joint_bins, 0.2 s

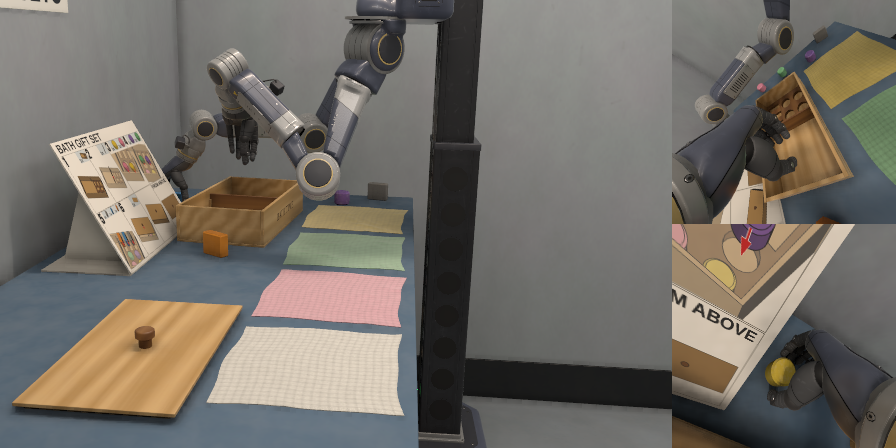R joints -7 41 -23 54 3 -66 35, 618 -37 31, -13 9 -99, 99 -9 -14, 58, tips 15 10 124, 21 84 126, 4 83 125, -12 84 121, -27 86 110. L joints 41 33 -41 110 68 -115 -53, 372 141 202, 0 0 -100, 1 100 0, 30, tips 15 -24 124, 21 -69 125, 4 -69 125, -12 -70 121, -27 -72 109. Torso joints 636. Base. Camera 34 1750 475, 8 -96 -26, -100 -8 2

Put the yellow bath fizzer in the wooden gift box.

128 128 128 128 128 128 128 135 128 130 128 128 125 128 128 125 128 128 125 128 128 125 128 128 128 128 128 128 128 128 79 128 128 128 128 128 128 128 128 128 128 128 128 128 128 128 128 128 128 128
